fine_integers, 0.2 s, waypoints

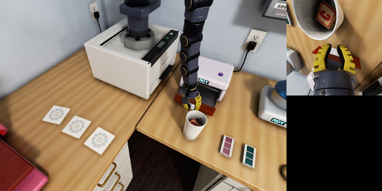R 370 -187 92, 31 -9 -95, -95 -3 -31, 18. Camera 399 -650 605, -34 59 -73, 87 50 0
37034,-18730,9151,-21034,20744,-4239,1777

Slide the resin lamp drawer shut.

36896,-18486,5813,-21010,20765,-4262,1600
